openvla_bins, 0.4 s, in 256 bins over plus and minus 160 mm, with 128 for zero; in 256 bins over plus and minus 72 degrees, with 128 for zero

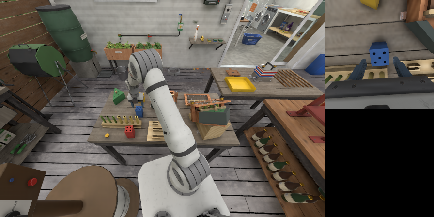R -202 -19 888, 0 65 76, 100 0 -1, 67. Base. Head -17 50. Camera 789, 0 -65 -76

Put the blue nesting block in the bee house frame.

128 138 141 128 128 128 156 128 128 128 128 128
